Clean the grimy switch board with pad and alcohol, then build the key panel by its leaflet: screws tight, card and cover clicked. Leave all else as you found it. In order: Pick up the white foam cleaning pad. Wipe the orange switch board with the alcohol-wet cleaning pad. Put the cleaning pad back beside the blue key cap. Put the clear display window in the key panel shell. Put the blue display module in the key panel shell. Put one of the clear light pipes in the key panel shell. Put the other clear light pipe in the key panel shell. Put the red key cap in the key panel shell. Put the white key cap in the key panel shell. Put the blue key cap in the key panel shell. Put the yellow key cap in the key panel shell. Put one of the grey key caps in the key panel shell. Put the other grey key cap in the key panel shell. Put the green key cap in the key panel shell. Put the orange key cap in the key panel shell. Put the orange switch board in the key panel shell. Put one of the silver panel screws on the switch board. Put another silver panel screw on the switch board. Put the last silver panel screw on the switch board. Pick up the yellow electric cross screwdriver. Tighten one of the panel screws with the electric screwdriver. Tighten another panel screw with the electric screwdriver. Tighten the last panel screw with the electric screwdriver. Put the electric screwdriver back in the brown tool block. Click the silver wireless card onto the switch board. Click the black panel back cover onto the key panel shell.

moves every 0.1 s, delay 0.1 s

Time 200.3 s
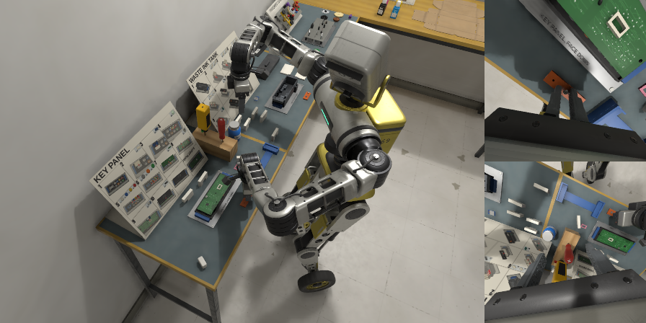C551 R503708488499600501515501401076e524671555 L512774428500600500494500600016e530694363

hold
L500500500500500500497
hold
L500500500500500500497
hold
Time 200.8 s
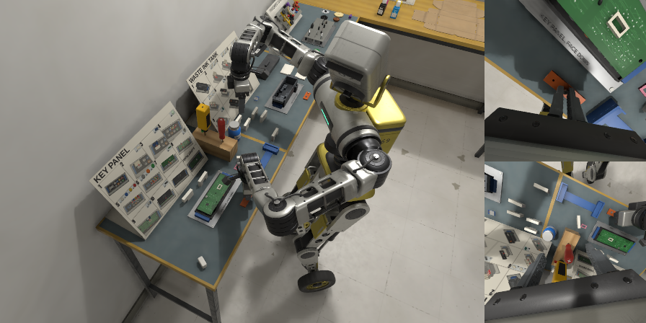C551 R503708488499600501515501401076e524671555 L512774428500600500494500600008e530694363

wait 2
L500494500
L499486500
L498476500
L495469499
L483472494
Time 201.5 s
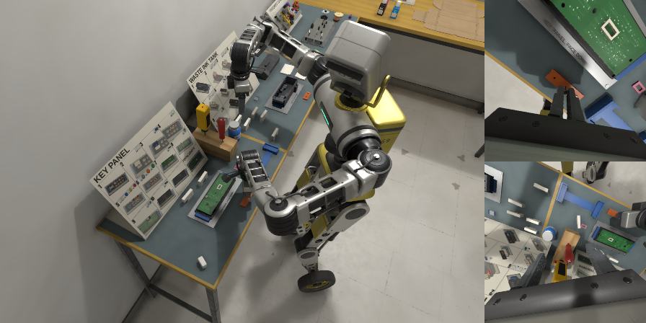C551 R503708488499600501515501401076e524671555 L511768428500600500494500600008e530691362

L469479490
L457486486
L451491484e496495507
L455494486
L463495489
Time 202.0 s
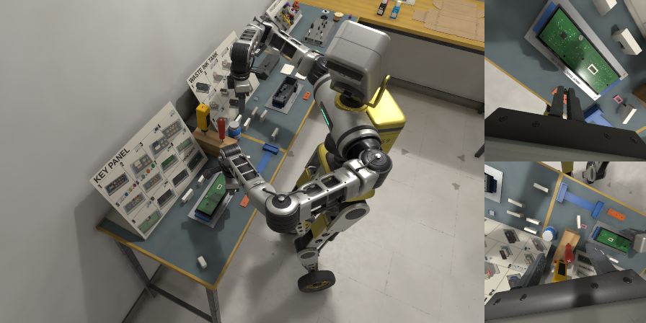C551 R503708488499600501515501401076e524671555 L494757423500600500494500600008e530686362

L475497492
L485498495
L493499497
hold
hold
